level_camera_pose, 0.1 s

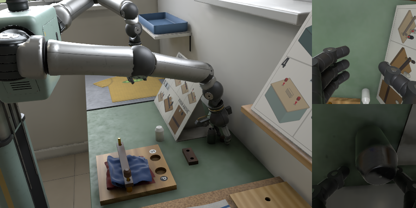R 240 641 995, 23 96 14, -32 -6 95, 45, tips 0 -32 145, 23 103 129, 0 31 146, -23 102 129. L -113 470 1285, 0 100 0, 97 0 24, 46, tips 0 33 145, 23 -31 146, 0 -31 146, -23 -31 147. Base. Camera 662, -2 43 90, 100 6 0
R560660499523596514468494595045t500500500i500500500m500500500r500500500 L472618571500600500597500524046t500500500i500500500m500500500r500500500 B500500500

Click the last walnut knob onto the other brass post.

R560660500523596514468494595035t500507499m500494500 L472618571500600500597500524045i500501500
